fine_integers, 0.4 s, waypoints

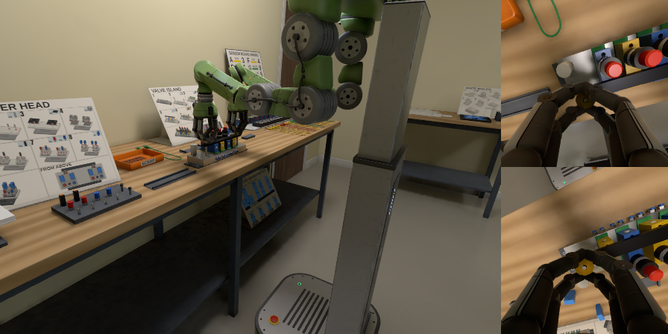R 516 -101 101, 0 0 -100, 34 94 0, 0, tips 20 -3 146, 18 5 145, -18 5 146, -18 -5 145. L 516 116 103, 0 0 -100, -33 -95 0, 0, tips 20 1 145, 18 -5 146, -18 -2 145, -18 6 146. Base. Camera -240 965 397, 50 -80 -34, -84 -55 4
51603,-10149,10099,5496,30925,-23,0,1984,-284,14569,1842,484,14532,-1842,468,14596,-1842,-525,14542,51587,11558,10276,-30955,5205,5,0,2035,149,14500,1842,-459,14643,-1842,-182,14545,-1842,632,14639,0,0,0

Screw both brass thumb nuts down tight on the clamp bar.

51616,-10089,10035,18839,25116,66,0,1850,675,14083,1842,-877,13869,-1842,-1022,13827,-1842,811,13922,51680,11570,10028,-30941,5263,19,38,1811,-598,14055,1842,1238,13792,-1842,1157,13823,-1842,-1096,13763,-1,0,1
